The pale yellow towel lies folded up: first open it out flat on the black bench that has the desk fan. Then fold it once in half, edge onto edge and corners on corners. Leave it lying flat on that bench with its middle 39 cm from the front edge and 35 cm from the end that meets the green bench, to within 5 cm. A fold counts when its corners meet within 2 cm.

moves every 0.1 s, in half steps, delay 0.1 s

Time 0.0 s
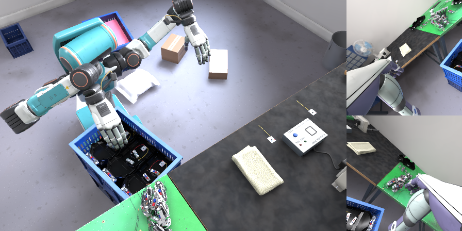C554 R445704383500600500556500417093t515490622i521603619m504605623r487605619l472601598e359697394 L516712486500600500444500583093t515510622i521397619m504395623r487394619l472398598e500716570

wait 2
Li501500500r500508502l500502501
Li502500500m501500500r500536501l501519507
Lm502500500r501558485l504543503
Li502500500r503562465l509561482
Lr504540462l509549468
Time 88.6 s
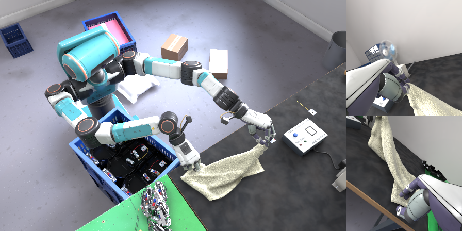C554 R513761379510599498559492420030t515525622i524568624m506572623r492531577l482533568e412733401 L579730384530584456413544524000t516457620i524442622m506443622r492472564l483469556e513735481

R500488498505502503500t500498500l500500503
R500490500505502503500
R500490500505500503500
R500492500e508488509
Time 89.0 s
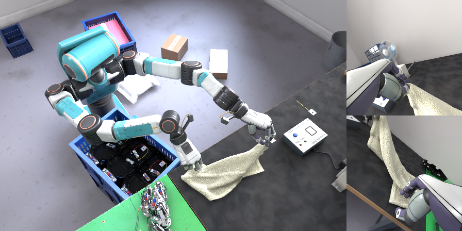C554 R513759378508600502558497419034t515523622i524572623m506573623r491532579l482532570e414732403 L579730384530584456413544524000t516457620i524442622m506443622r492472564l483469556e513735481

R500496500e501488504
R500496502500500500500
hold
hold
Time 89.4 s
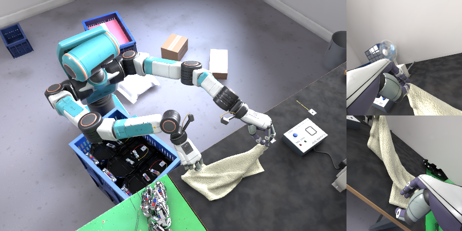C554 R513759378507600502558498419034t515523622i524572623m506573623r491532579l482532570e414730404 L579730384530584456413544524000t516457620i524442622m506443622r492472564l483469556e513735481

hold
hold
hold
hold
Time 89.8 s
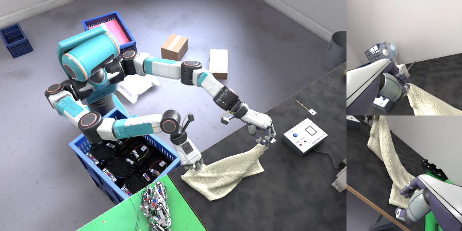C554 R513759378507600502558497419034t515523622i524572623m506573623r491532579l482532570e414730404 L579730384530584456413544524000t516457620i524442622m506443622r492472564l483469556e513735481

hold
R500500500
R506506497501500504500
R511512494501500508500
R511516496501500508500
R506516499501500506500
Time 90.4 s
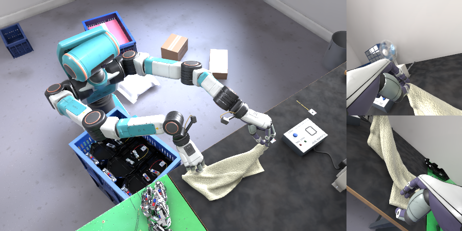C554 R515761377503600503558501419034t515523622i524572623m506573623r491532579l482532570e419731408 L579730384530584456413544524000t516457620i524442622m506443622r492472564l483469556e513735481

R502512500
R500508500
R500506500
hold
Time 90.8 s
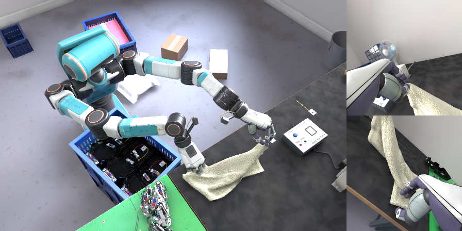C554 R516763377502600503558501419033t515523622i524571623m506572623r491532579l482532570e420732409 L579730384530584456414544524000t516457620i524442622m506443622r492472564l483469556e513735481

hold
Ri500501500
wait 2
R498506502498500498500i500502500
R498506502495500497500t500502500i500500501m500499500
R498506500497500496500t501504499i499500500r500500499
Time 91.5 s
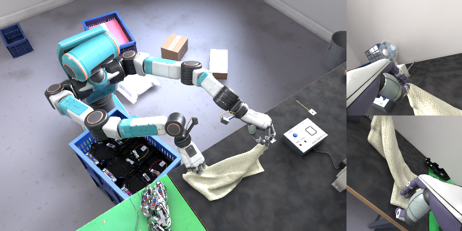C554 R515763377503600501558499419033t515523622i524572623m506572623r491532579l482532570e418732407 L579730384530584456414544524000t516457620i524442622m506443622r492472564l483469556e513735481

R500506500497500496500t501510498i499496499m500496499r500499497l501499498
Rt500503500i500497499m500498500r500500499l500500501
R502504498t500503500i500495500
Rt501508498i500492499m500496499r500499497l501500498
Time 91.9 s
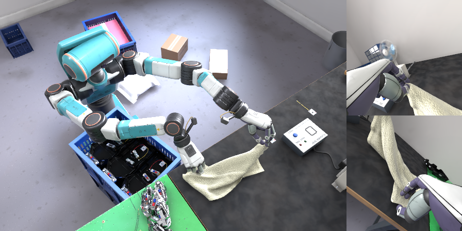C554 R516763377505600499558496419025t515529621i523568623m506569622r491532578l482532570e418732406 L579730384530584456414544524000t516457620i524442622m506443622r492472564l483469556e513735481

R502504500t502517494i499489498m500492498r500499496l502499496
R502504498500498500500t502517493i499489497m500491497
Rt501512496m499492498r500499496l502499496
R500502498500500498500i499494499m499495499r500499496l501499496
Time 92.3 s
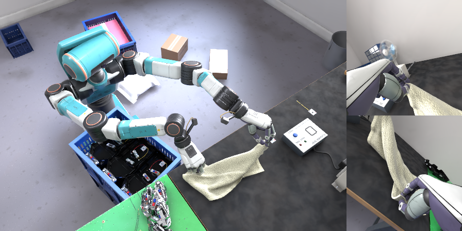C554 R516764376505600499559496419001t517544616i523559621m506561620r492531574l483531566e418733407 L579730384530584456413544524000t516457620i524442622m506443622r492472564l483469556e513735481

Rr500499496
R500502498t500505498i499493499m500496499r500499496l501499496
R502502498498500500500t501507497i500492498m500496499r500499496l501500497
R502502498498500498500t501508497m500496499r500499496l501500497
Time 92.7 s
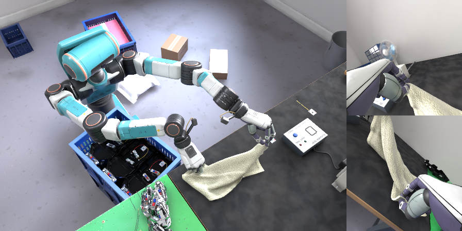C554 R517764376506600498559495419000t517543617i523557622m506558620r492529570l484530561e418733406 L579730384530584456414544524000t516457620i524442622m506443622r492472564l483469556e513735481

R502502498498502498500i499492498m500496499r500499496
R502502498498500498500r500500496l500501498
R502502498498500498500t501509497r500500496
R501502496498500498500t501511496i499491497m500495499l500501499
